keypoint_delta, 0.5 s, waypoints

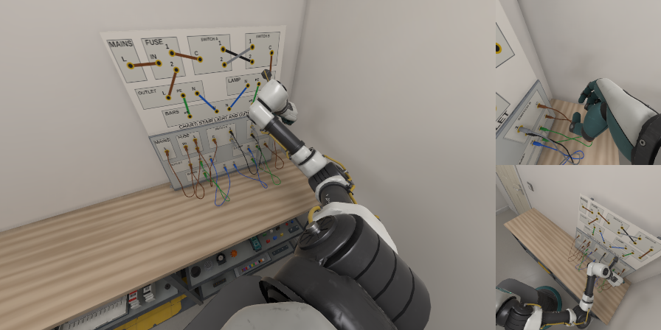R 133 342 656, -19 83 52, 94 1 33, 11, tips 17 29 106, 18 66 108, 6 43 74, -10 40 66, -22 39 59. Base. Head -44 43. Camera 750, 0 68 73, 100 0 0

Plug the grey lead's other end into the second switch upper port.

done
